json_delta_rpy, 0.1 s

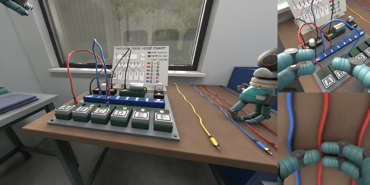R 496 -421 0, -2 0 -100, -14 -99 0, 0, tips 0 -13 130, 12 4 131, -12 4 132. L 538 312 365, 56 -52 -64, -69 -72 -2, 23, tips 0 20 130, 12 -20 130, -12 -19 131. Base. Head 0 23. Camera 200 0 252, 92 0 -39, 0 -100 0

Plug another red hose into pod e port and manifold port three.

{"right": {"thumb": {"thumb_x": 0.0, "thumb_y": 2.5, "thumb_z": -1.7}, "index": {"index_x": 0.0, "index_y": -1.6, "index_z": -1.8}, "middle": {"middle_x": 0.0, "middle_y": -2.0, "middle_z": -2.2}}}
